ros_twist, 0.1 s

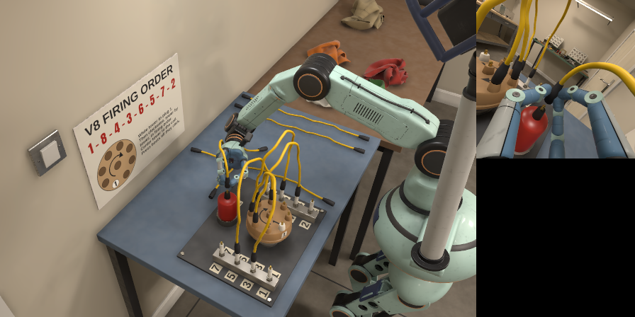R 471 271 990, -39 92 2, 92 39 4, 8, tips 0 -16 146, 7 8 141, -5 8 141. Base. Camera -1 1006 1904, 37 -63 -69, -86 -52 1

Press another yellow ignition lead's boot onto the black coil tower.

twist: {linear: {x: 0.001, y: -0.009, z: -0.021}, angular: {x: -0.08, y: 0.00, z: 0.00}}
gripper: {position: 0.004}
thumb: {thumb_x: 0.000, thumb_y: 0.000, thumb_z: 0.000}
index: {index_x: 0.000, index_y: 0.000, index_z: 0.000}
middle: {middle_x: 0.000, middle_y: 0.000, middle_z: 0.000}
cmd_vel: {linear: {x: 0.000, y: 0.000}, angular: {z: 0.00}}
